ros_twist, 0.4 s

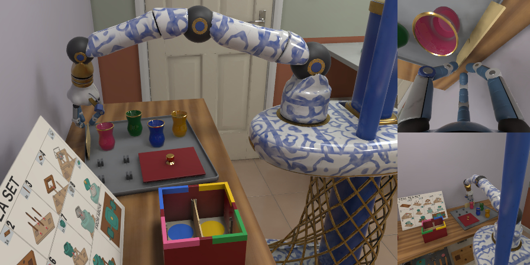R 732 -106 88, 13 -27 -96, 99 11 11, 16, tips 0 -21 146, 12 7 147, -12 7 146. Base. Camera 513 977 584, -12 -88 -46, -99 13 0

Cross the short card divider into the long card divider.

twist: {linear: {x: 0.004, y: -0.013, z: -0.049}, angular: {x: 0.00, y: 0.00, z: 0.00}}
gripper: {position: 0.016}
thumb: {thumb_x: 0.000, thumb_y: 0.000, thumb_z: 0.000}
index: {index_x: 0.000, index_y: 0.000, index_z: 0.000}
middle: {middle_x: 0.000, middle_y: 0.000, middle_z: 0.000}
cmd_vel: {linear: {x: 0.000, y: 0.000}, angular: {z: 0.000}}
